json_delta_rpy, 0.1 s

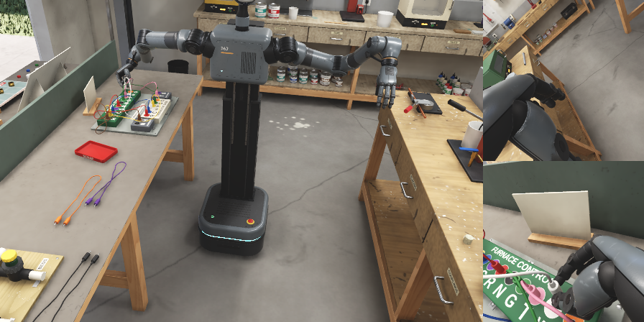R -111 -693 92, 63 36 -69, 32 -93 -18, 1, tips 16 34 124, 24 58 125, 6 45 63, -14 43 56. L 332 635 359, 0 0 -100, -100 0 0, 96, tips 17 13 122, 29 -106 123, 6 -107 125, -18 -107 121. Base. Camera 1933 233 1057, -82 -9 -56, -14 99 5

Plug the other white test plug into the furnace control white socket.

{"right": {"position": {"x": 1.3, "y": 1.9, "z": -0.9}, "rotation": {"roll": 0.3, "pitch": -0.1, "yaw": 0.0}, "grip": 0.00}}
